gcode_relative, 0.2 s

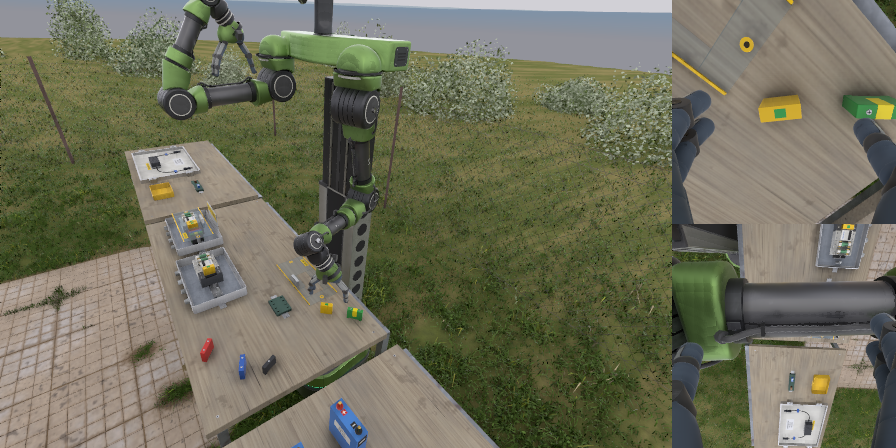R 240 -240 1632, 0 0 -100, 100 0 0, 126, tips 0 -75 146, 12 74 147, -12 74 147. L 250 321 970, -10 -8 -99, -48 88 -2, 112, tips 0 65 145, 12 -64 147, -12 -64 147. Base. Camera 814 943 1800, -58 -62 -54, -75 66 4

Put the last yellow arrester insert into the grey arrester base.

T2 G91 G1 X0.7 Y-0.1 Z-22.2 A0.0 B0.0 C0.0 S90.6
T2 M100 (thumb) 0.0 -13.3 1.2
T2 M100 (index) 0.0 11.4 0.1
T2 M100 (middle) 0.0 11.4 0.1
